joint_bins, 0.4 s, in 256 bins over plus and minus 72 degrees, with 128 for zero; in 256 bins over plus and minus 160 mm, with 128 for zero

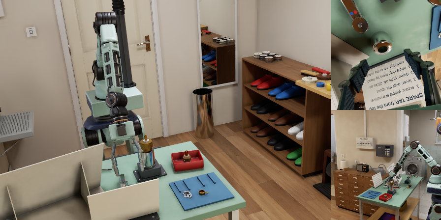R joints 0 38 -7 111 -44 -4 52, 640 -60 109, 56 -6 -83, 19 98 6, 83. Torso joints 442. Base. Camera 1865 -289 838, -88 29 -37, 34 94 -8

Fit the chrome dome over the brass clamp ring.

115 138 111 126 128 115 128 153 128 128 128 128
